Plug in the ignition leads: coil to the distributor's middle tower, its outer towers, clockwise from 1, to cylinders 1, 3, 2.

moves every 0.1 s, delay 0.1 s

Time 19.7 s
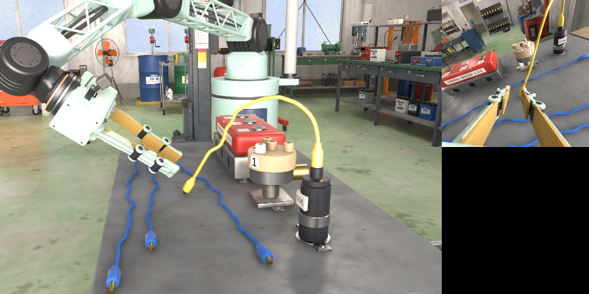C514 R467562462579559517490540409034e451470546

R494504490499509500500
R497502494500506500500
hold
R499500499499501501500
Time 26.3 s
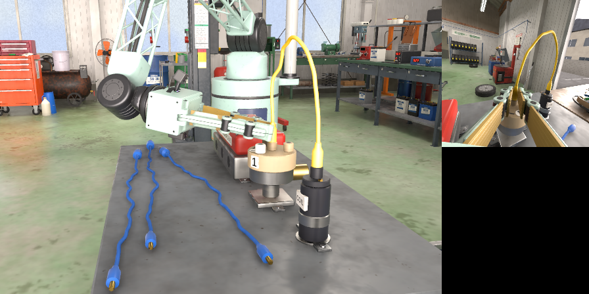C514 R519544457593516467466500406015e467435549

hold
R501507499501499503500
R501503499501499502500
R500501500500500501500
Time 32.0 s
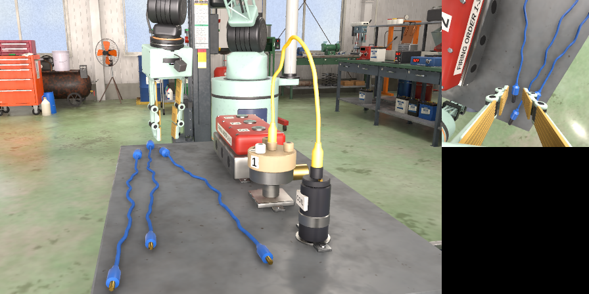C514 R458561540493599514411500454041e485376584

hold
R499508502
R498515503501502500500
R497521503500503501500
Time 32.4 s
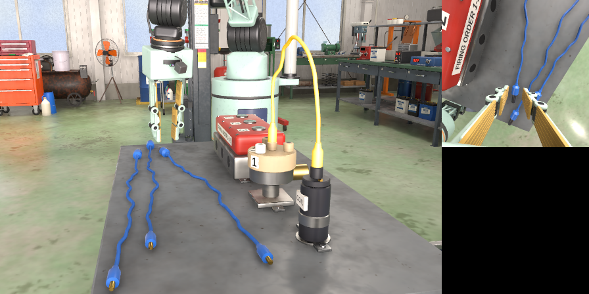C514 R457565540493599515411501455041e484378582

R498522503500502501500
R499519503
R499515502
R499510502
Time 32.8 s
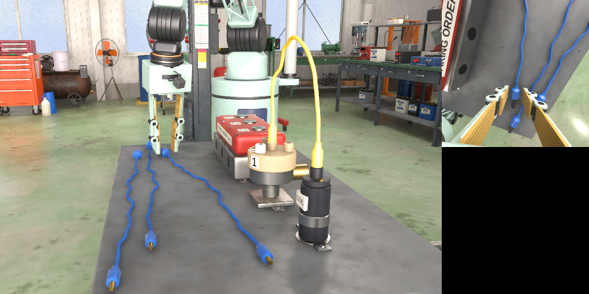C514 R457573541493598516410500457041e482383578

R499507501
R499504501
R500501500
hold
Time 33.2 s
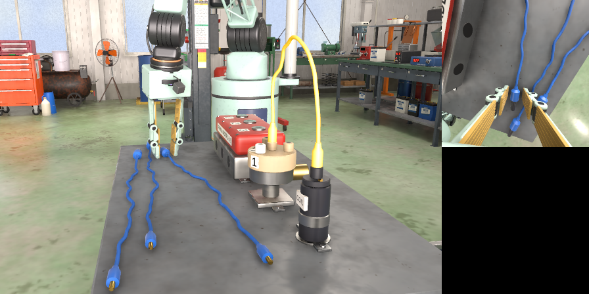C514 R456575542492599515410500457041e481385576

R500500500500500500460
hold
hold
hold
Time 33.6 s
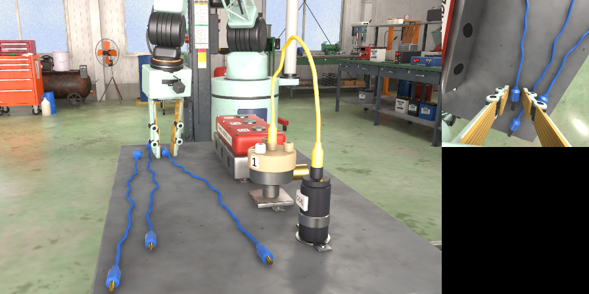C514 R456575542492599515410500457033e481385576

hold
hold
hold
hold
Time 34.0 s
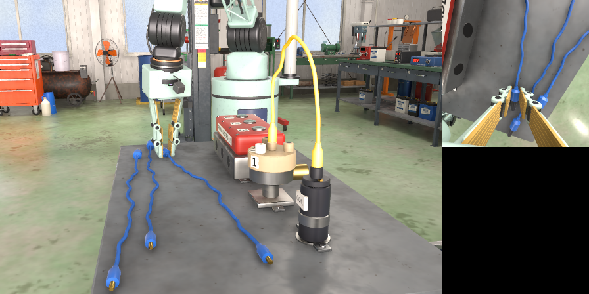C514 R456575542492599515410500457022e481385576

R500493499
R501486499
R504479499499499497500
R507477498498497494500
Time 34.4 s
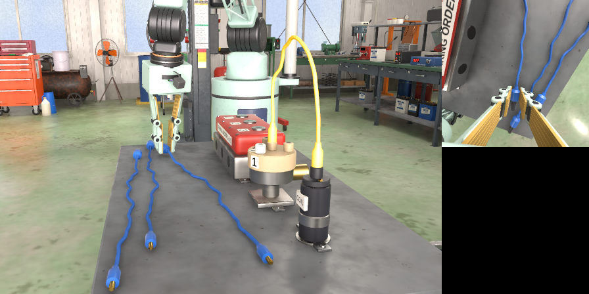C514 R457570541493599514410500456022e482381580

R509477499497495491500
R511480498495494489500
R513482498494493487500
R513482497494493486500
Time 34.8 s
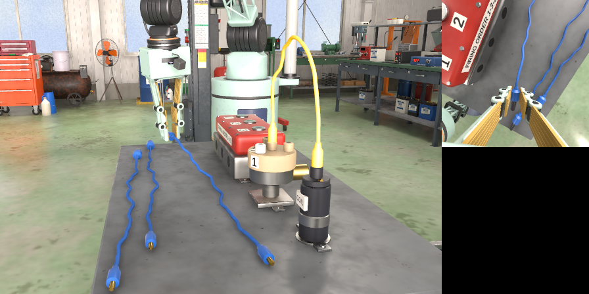C514 R462560541506600508415509447022e480374588

R514481498494493485500
R515480499493493485500
R517480500492493484500
R518481500491493483500
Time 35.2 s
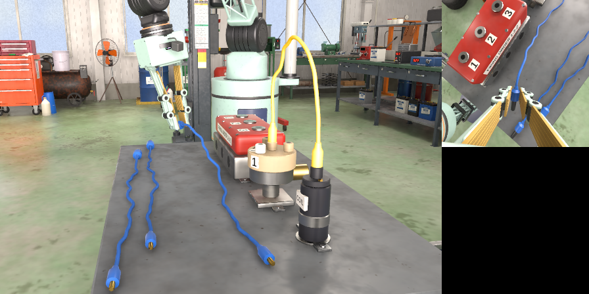C514 R469552540525597500425520437022e476370596

R518482501491493483500
R518482502490494484500
R519483502490494484500
R519484503489494484500
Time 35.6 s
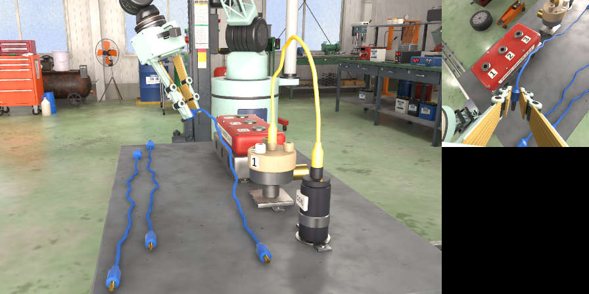C514 R477544541546588490437525427022e470368601

R519485504489494484500
R520486505488494484500
R520487505488494484500
R520488505488494484500
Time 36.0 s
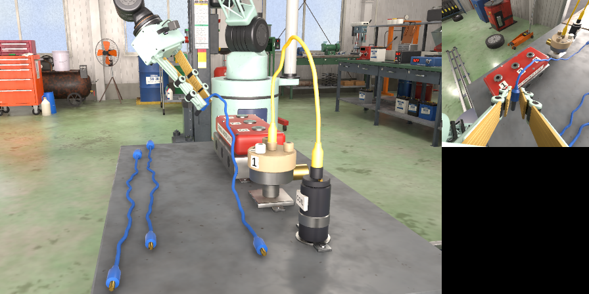C514 R485538543564575481449523417022e463370603

R520489506488494484500
R520491506489494484500
R521492507489495485500
R521494507488495485500
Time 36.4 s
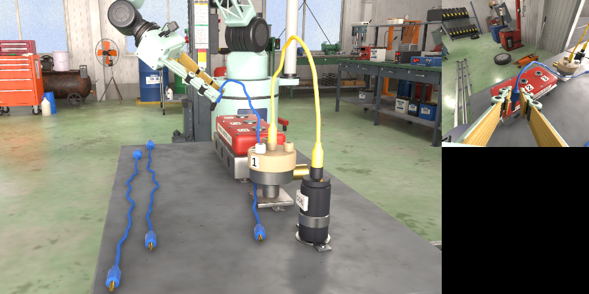C514 R494533546579556476460518410022e455376601

R521495507487495485500
R520499507488495485500
R519501507489495486500
R517503506489496487500
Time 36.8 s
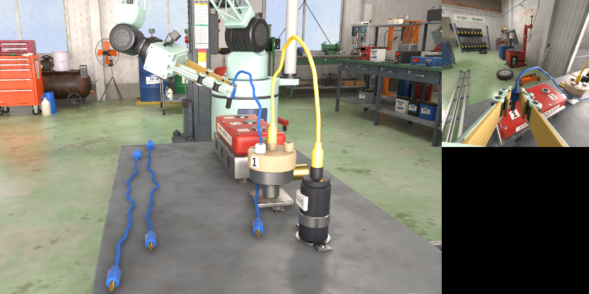C514 R503532549590535474470508405022e446388593

R515505505491496489500
R511506504493497491500
R508505503495498494500
R505503502497499496500
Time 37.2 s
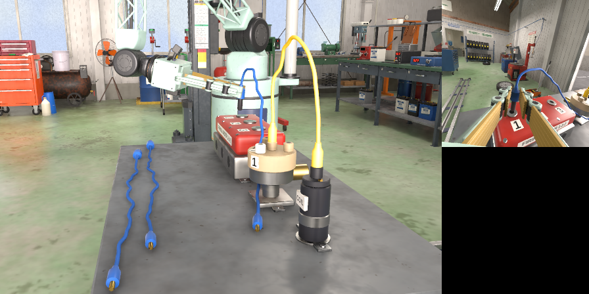C514 R509534551595519475474500403022e440401586

hold
R500500500499499500500
hold
R500500500
